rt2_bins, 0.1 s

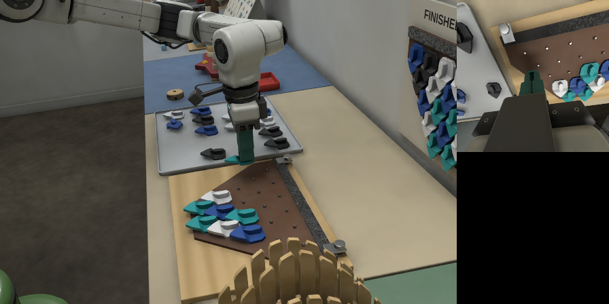R 767 -145 876, 0 0 -100, -3 -100 0, 6. Base. Camera 627 -957 1334, 11 87 -48, 98 -18 -10

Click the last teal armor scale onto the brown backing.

0 122 109 126 128 128 129 255 128 128 128
